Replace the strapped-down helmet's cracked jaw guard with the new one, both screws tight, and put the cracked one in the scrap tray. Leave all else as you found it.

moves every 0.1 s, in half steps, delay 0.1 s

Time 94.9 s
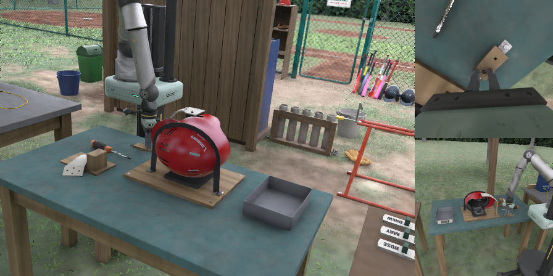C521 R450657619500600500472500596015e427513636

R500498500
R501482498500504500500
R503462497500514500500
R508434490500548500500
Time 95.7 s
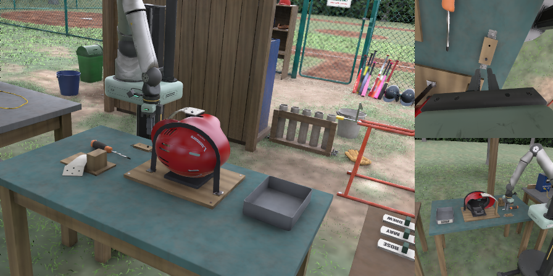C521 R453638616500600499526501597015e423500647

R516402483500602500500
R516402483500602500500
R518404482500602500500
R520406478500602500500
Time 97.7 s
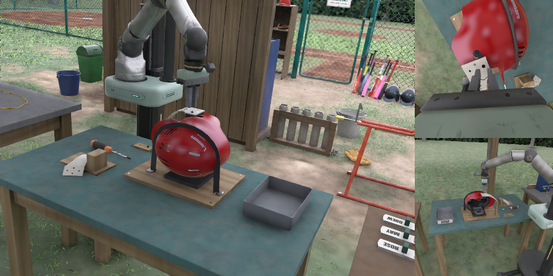C521 R493597574500600501426501433015e458509652

hold
hold
hold
hold
hold
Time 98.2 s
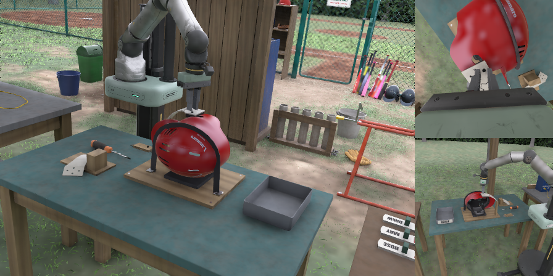C521 R494598573500600500421500438015e459511651

hold
R500504500
R500510500
R499514502
R497512501
R500506500
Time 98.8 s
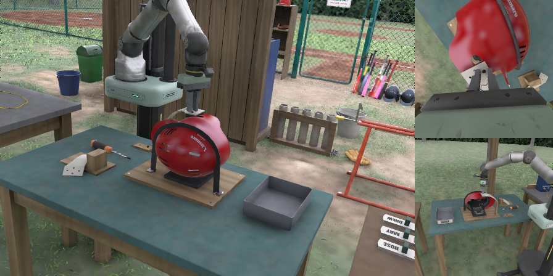C521 R494600573500600500421500438015e459511651

R501502498500494500493
R500500500500456500500
R500500500500416500500
R500500500500398500497e472498484
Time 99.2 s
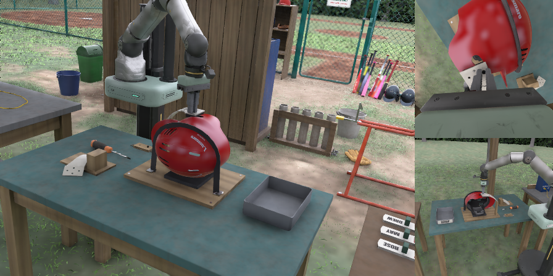C521 R494601573500600500431500428008e459511650

R500498500500396500500
R500498500500396500500
R500498500500396500500
R500498500500394500500
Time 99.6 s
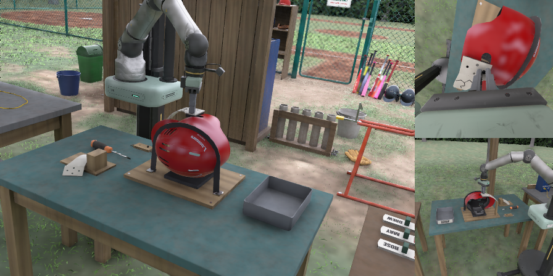C521 R494601573500600500502500400008e453511647

R499498502500394500500
R499498502501396498500
R499498502501396498500
R499498502500396500500
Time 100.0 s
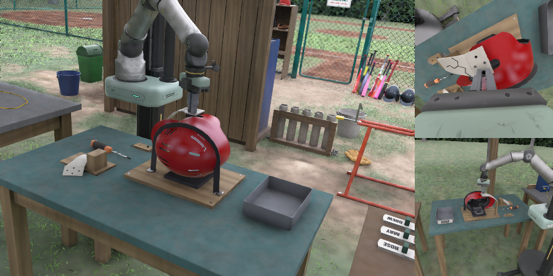C521 R494601573500600500573500432008e448511644

R499498502500396500500
R499498502500394500500
R499498502500394500500
R499498502500396500500
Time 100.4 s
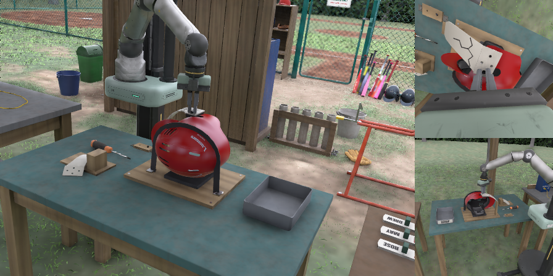C521 R494601573500600500600500505008e443512642

R499498502502396501500
R497498501502396501500
R497498501500394500500
R497498501500394500500
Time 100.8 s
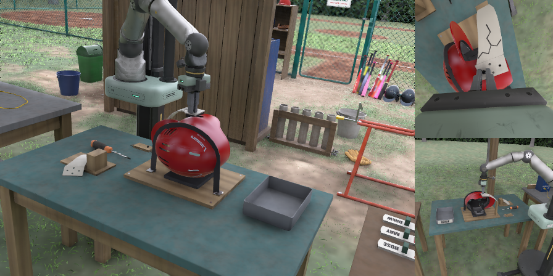C521 R494601573500600500566500575008e439513639

R497498501500396500500e474512483
R497498501500396500500
R497498501500396500500
R497498501499396502500
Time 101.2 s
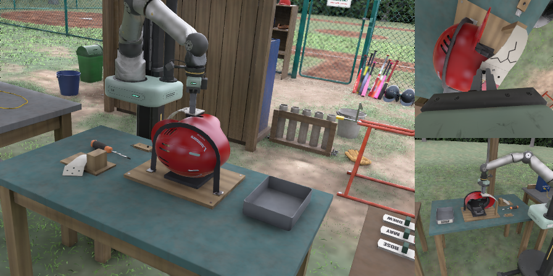C521 R494601573500600500492500600008e434516635

R497498501498396499500
R498498499500396500500
R498498499500394500500
R498498499500394500500
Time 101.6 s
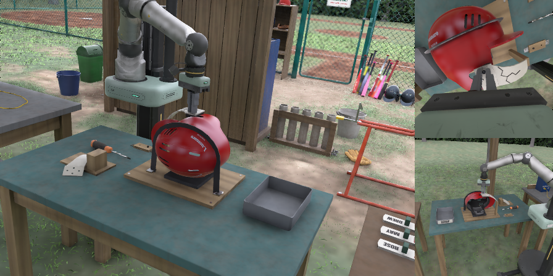C521 R494601573500600500423500564008e430519632

R498498499500396500500
R498498499498396499500e479518487
R498498499498394499500
R498498499500396500500
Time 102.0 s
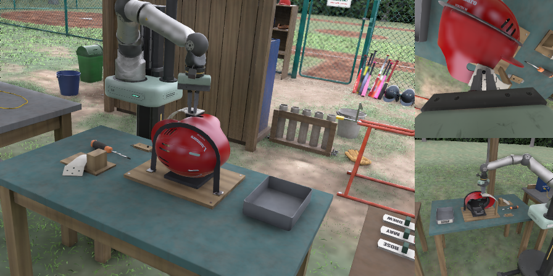C521 R494601573500600500401500489008e426523630

R498498499500404500500
R498498499500440500500
R498498499500478500500
hold
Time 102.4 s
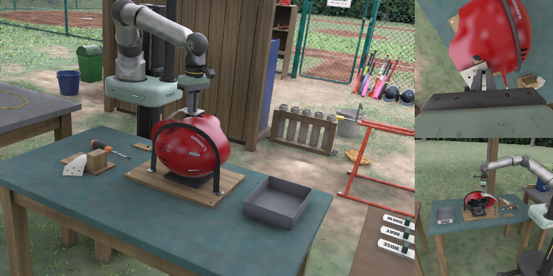C521 R494601573500600501428500431008e424526628

hold
R500500500500500500500
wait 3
R498498499499546502507
R497498501499592502500
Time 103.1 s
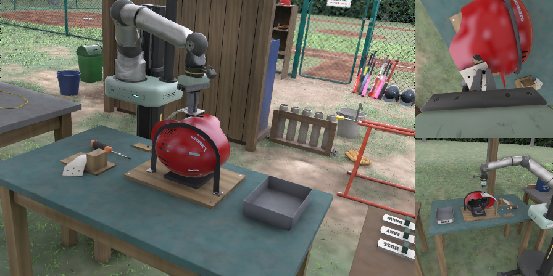C521 R494601573500600501429501429008e424526628

R499498502500606500500
R500500500500606500500
R500500500500606500500
R502500501500606500500
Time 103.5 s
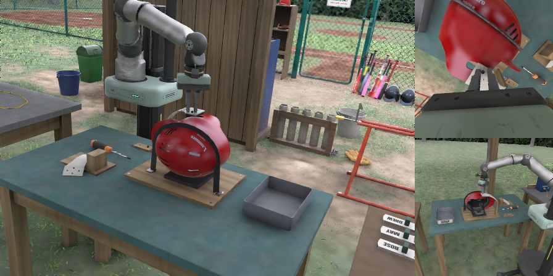C521 R493601573500600500400500496015e427522630

R500500500500606500500e515488510
R502500501500606500500
R500500500502606501500
R500498500502606501500
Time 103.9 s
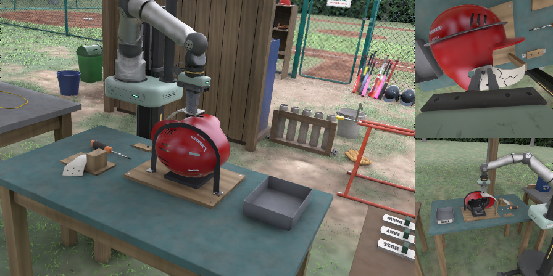C521 R494601573500600500428500569015e430518633

R500500500500606500500
R500500500500604500500
R500500500500604500500
R500502500500606500500
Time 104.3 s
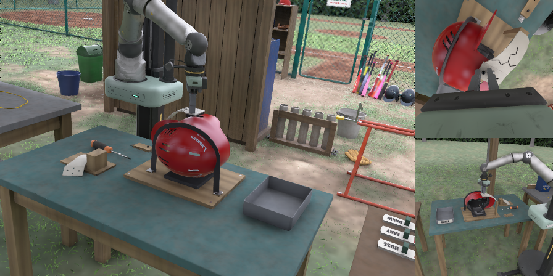C521 R494601573500600500500500600015e435515636

R500500500500606500500
R500500500502606501500
R500500500502606501500
R500500500500606500500
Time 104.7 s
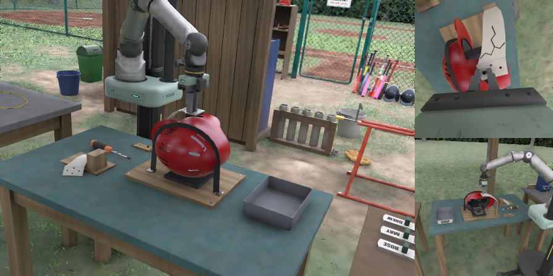C521 R494601573500600500572500569015e440513639

R500500500500606500500
R500500500500606500500
R500500500500606500500
R499500502500604500500e516496509
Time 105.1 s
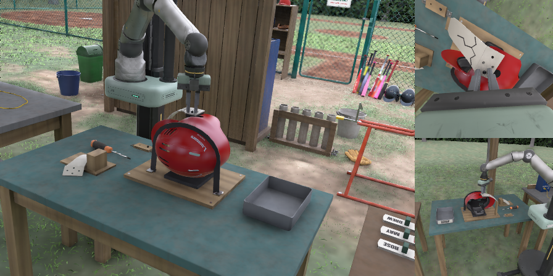C521 R494601573500600500600500495015e445511643

R500500500500604500500
R500500500500606500500
R502500501500606500500
R500500500500606500500
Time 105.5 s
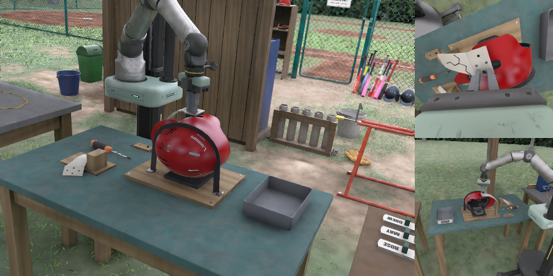C521 R494601573500600500566500425015e449511645

R500500500500606500500
R500500500500606500500
R500500500500606500500
R500500500500606500500
